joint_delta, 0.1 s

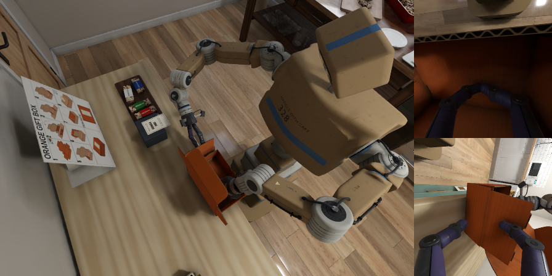R joints 67 54 -70 90 -50 34 36, 431 -172 946, 5 88 -48, -13 48 87, 55, tips 0 -36 146, 0 36 146. L joints 100 8 -111 90 -55 -2 85, 444 37 875, 22 -24 -95, 0 97 -24, 0, tips 0 3 141, 0 -8 144. Torso joints 478. Base. Camera 649 171 1781, -28 -38 -88, -86 51 6

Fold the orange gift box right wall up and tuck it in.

R532467499542477426530502t500500500i500501500 L488493491491504495496500t500494498i500521491 B500500500
